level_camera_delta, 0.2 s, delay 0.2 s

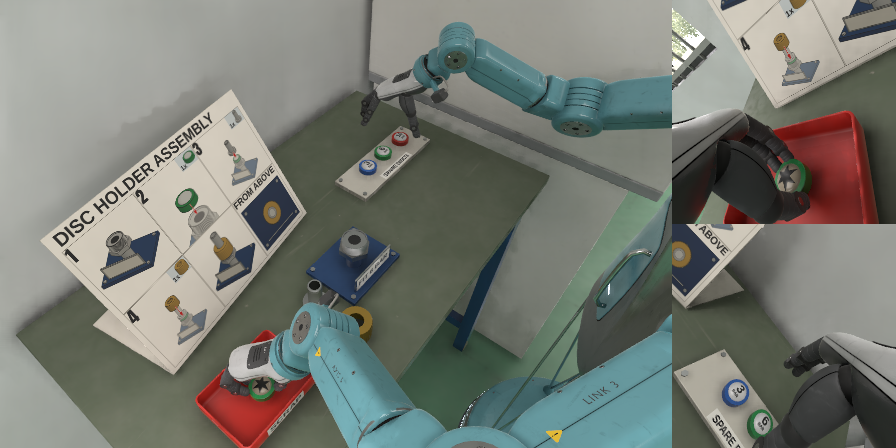R 116 626 841, 0 100 0, -91 0 41, 96, tips 15 -12 123, 21 106 124, 4 106 125. L -119 727 308, 1 100 0, 100 -1 -5, 35, tips 15 -22 124, 21 -72 125, 3 -72 125. Camera 1607, 0 75 66, 100 0 0

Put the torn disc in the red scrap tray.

R500500500 L500509500500500500485t502481495i500512498m500504499
